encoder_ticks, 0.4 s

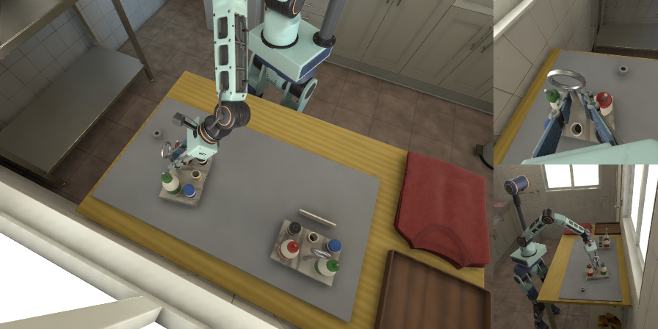R joints -7 46 28 94 -80 57 -60, 653 123 143, 52 -43 -74, -63 -78 0, 24. Torso joints 420. Base. Camera 735 506 803, -32 -29 -90, -71 71 2
1964,2566,2362,3118,1138,2700,1362,24,420,0,0,2048

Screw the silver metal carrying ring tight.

1972,2562,2371,3116,1152,2699,1332,24,420,0,0,2048
